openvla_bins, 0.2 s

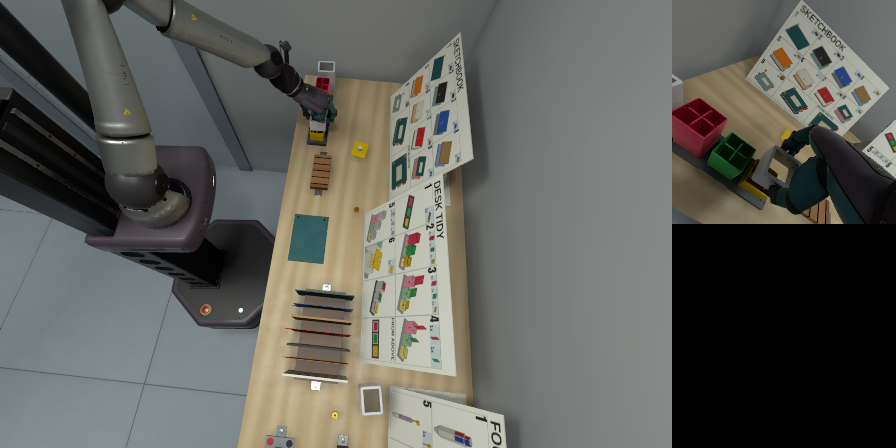R -57 -334 958, -1 35 94, 100 6 -1, 44, tips 15 19 124, 23 78 126, 6 78 125, -10 43 56, -22 42 51. Base. Camera 881, 1 -36 -93

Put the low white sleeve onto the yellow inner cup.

128 129 134 127 128 131 77 128 128 128 128 128 128 128 128 128 128 128 128 128 128 128 128 128 128
